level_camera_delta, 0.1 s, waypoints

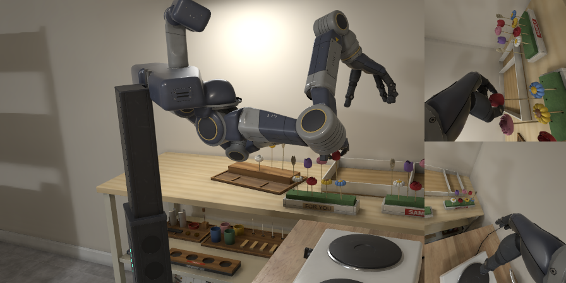R 409 249 1279, 1 100 1, 98 -1 22, 96, tips 15 -12 123, 21 106 124, 4 106 125, -13 107 122, -28 104 102. L 429 530 1699, 10 73 67, -98 18 -5, 17, tips 15 -24 124, 15 -68 125, 7 -45 62, -10 -43 56, -22 -42 51. Base. Camera 743, -2 25 97, 100 7 0

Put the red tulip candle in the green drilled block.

R500500500500500500500 L496514498500500500485t500488497i502512497m500501501r500500500l501501501 B500500500
